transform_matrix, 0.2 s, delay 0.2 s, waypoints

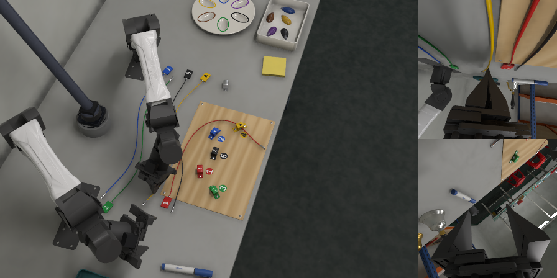R 302 -344 132, 71 32 -63, 7 86 51, 75. L 259 -184 28, -19 -67 -72, 96 -29 1, 0. Camera 578 -748 1340, -14 50 -86, 97 25 -1
right matrix: -0.704 0.073 0.707 0.302 0.409 0.855 0.318 -0.344 -0.581 0.513 -0.632 0.132; gripper: 0.075
left matrix: 0.216 0.958 -0.188 0.259 0.689 -0.286 -0.666 -0.184 -0.692 0.015 -0.722 0.028; gripper: 0.000

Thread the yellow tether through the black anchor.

right matrix: -0.704 0.074 0.707 0.302 0.409 0.855 0.318 -0.344 -0.581 0.513 -0.632 0.132
left matrix: 0.214 0.956 -0.202 0.259 0.688 -0.294 -0.663 -0.184 -0.693 0.002 -0.721 0.027
